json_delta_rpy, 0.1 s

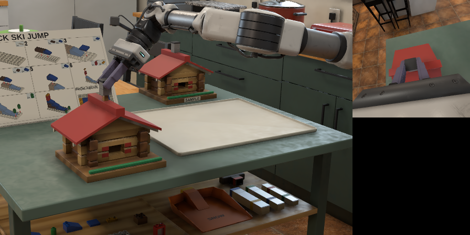R 786 404 208, 20 68 -70, 96 -27 1, 27. Base. Camera -302 1371 545, 63 -72 -28, -75 -66 2

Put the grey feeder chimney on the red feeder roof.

{"arm": {"position": {"x": 0.0, "y": 0.2, "z": -2.5}, "grip": 0.00}}
